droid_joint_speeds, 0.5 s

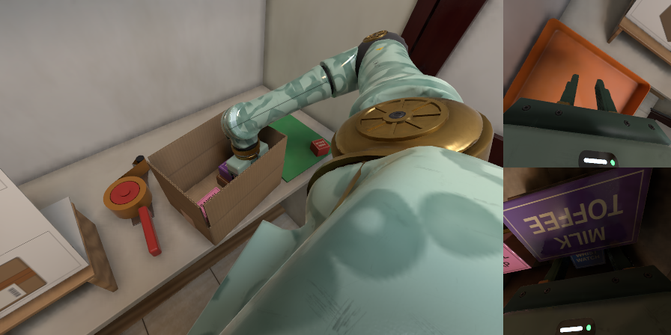R joints 69 81 -93 121 104 -88 -103, 299 -374 32, -18 2 -98, -16 -99 1, 66. L joints -22 67 38 126 100 -100 -128, 390 459 184, 43 -1 -90, 0 -100 1, 32. Torso joints 337. Base. Head -57 50. Camera 108 -65 548, 34 -54 -77, -84 -54 0

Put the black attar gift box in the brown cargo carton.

[0.24, 0.16, 0.20, 0.21, 0.46, -0.45, 0.19, 0.40, 0.00, 0.00, 0.00, 0.00, 0.00, 0.00, 0.00, 0.71, 0.000, 0.000, 0.000, 0.000, 0.00, 0.00]
